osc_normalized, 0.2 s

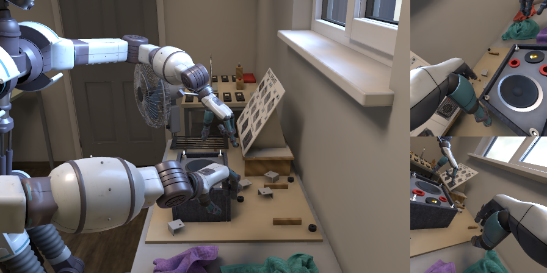R 680 -261 1036, 31 34 -89, 59 66 46, 40, tips 21 27 153, 33 88 155, 9 88 155. L 682 173 1042, 0 -1 -100, -86 52 -1, 80, tips 21 11 153, 23 -124 155, 8 -56 99. Base. Camera 657 -1186 1588, -2 93 -37, 100 1 -3

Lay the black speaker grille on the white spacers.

[0.000, 0.000, 0.000, 0.000, 0.000, 0.000, 0.33, 0.000, 0.000, 0.000, 0.000, 0.000, 0.000, 0.000, 0.000, 0.000, 0.000, 0.000, 0.000, 0.000, 0.000, 0.000, -0.41, 0.000, 0.000, 0.000, -0.007, -0.003, -0.001, 0.002, 0.007, -0.008, 0.000, 0.000, 0.000]
